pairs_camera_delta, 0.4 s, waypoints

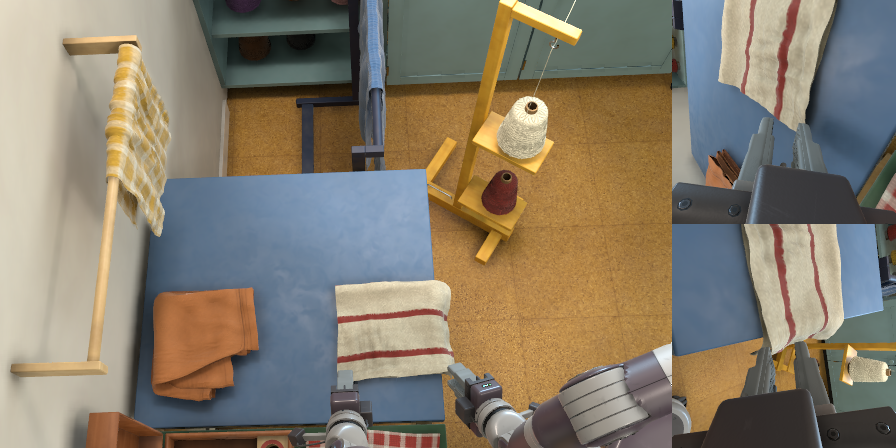R 226 286 1389, -33 -34 88, -6 -92 -38, 22. L 18 299 1392, 0 -38 92, 7 92 38, 22. Base. Camera 2246, -5 -40 -91

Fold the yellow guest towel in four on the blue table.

R: position x=-22 y=-70 z=-68 rotation rx=+18.4 ry=-11.2 rz=-15.3 | L: position x=-10 y=-15 z=-94 rotation rx=+18.5 ry=-11.7 rz=-15.0 | base forward=+0 left=+0 turn_left=+0.0
